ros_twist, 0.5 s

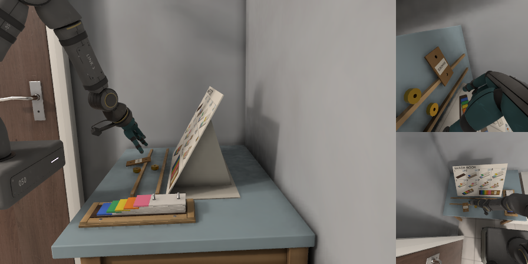R 383 292 864, 52 0 -86, 0 100 0, 59, tips 13 -11 103, 13 86 105, 5 37 62. Base. Camera 533 -649 1101, 3 98 -20, 100 -4 -3

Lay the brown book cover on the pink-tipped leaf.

twist: {linear: {x: -0.049, y: 0.123, z: -0.030}, angular: {x: -0.02, y: -0.22, z: 0.21}}
gripper: {position: 0.046}
thumb: {thumb_x: 0.000, thumb_y: 0.019, thumb_z: 0.004}
index: {index_x: 0.000, index_y: -0.023, index_z: 0.004}
middle: {middle_x: 0.000, middle_y: 0.000, middle_z: 0.000}
cmd_vel: {linear: {x: 0.000, y: 0.000}, angular: {z: 0.000}}
